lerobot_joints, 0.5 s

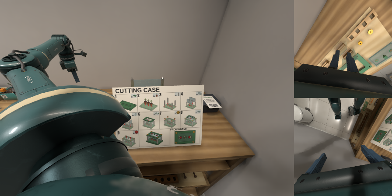R joints 131 39 -94 113 -52 98 -104, 329 -125 383, 0 0 -100, 0 100 0, 110. L joints 77 107 -76 46 -90 93 -65, 107 808 206, -1 2 -100, -7 -100 -2, 22. Torso joints 479. Base. Head 53 38. Camera 81 69 538, 47 62 -62, 80 -61 0
{"right_j1.pos": 131.2, "right_j2.pos": 38.9, "right_j3.pos": -93.9, "right_j4.pos": 113.3, "right_j5.pos": -51.7, "right_j6.pos": 97.5, "right_j7.pos": -104.2, "right_grip.pos": 100, "left_j1.pos": 77.3, "left_j2.pos": 106.9, "left_j3.pos": -76.1, "left_j4.pos": 45.6, "left_j5.pos": -89.9, "left_j6.pos": 93.0, "left_j7.pos": -65.1, "left_grip.pos": 20, "t1.pos": 478.5, "forward.pos": 0.0, "left.pos": 0.0, "turn_left.pos": 0.0, "pan.pos": 52.7, "tilt.pos": 38.4}

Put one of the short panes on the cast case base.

{"right_j1.pos": 131.3, "right_j2.pos": 38.9, "right_j3.pos": -93.8, "right_j4.pos": 113.4, "right_j5.pos": -51.6, "right_j6.pos": 97.5, "right_j7.pos": -104.0, "right_grip.pos": 100, "left_j1.pos": 77.3, "left_j2.pos": 106.8, "left_j3.pos": -76.2, "left_j4.pos": 45.4, "left_j5.pos": -89.9, "left_j6.pos": 93.0, "left_j7.pos": -65.3, "left_grip.pos": 20, "t1.pos": 478.5, "forward.pos": -3.0, "left.pos": 2.0, "turn_left.pos": 2.1, "pan.pos": 52.7, "tilt.pos": 38.4}
